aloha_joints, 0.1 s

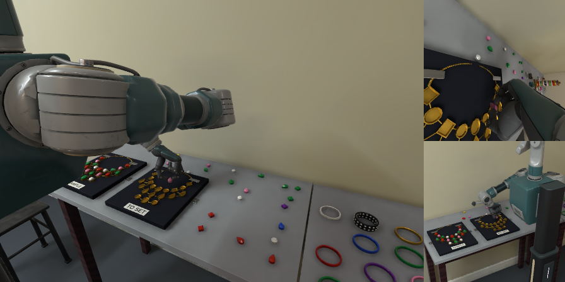R joints 78 6 -107 93 70 -109 126, 419 17 47, -39 -20 -90, 70 -70 -14, 5, tips 18 32 107, 18 59 108, 6 45 63, -10 42 56, -22 42 51. Torso joints 722. Base. Camera -107 -435 491, 82 43 -39, 45 -89 -3
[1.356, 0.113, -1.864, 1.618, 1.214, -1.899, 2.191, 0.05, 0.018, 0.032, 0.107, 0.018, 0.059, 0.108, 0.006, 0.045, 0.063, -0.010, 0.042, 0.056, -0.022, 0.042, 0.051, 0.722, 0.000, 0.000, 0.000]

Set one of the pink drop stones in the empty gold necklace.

[1.396, 0.115, -1.914, 1.642, 1.446, -1.860, 2.495, 0.00, 0.018, 0.037, 0.104, 0.019, 0.052, 0.104, 0.006, 0.045, 0.064, -0.011, 0.042, 0.056, -0.022, 0.042, 0.051, 0.721, 0.000, 0.000, 0.000]
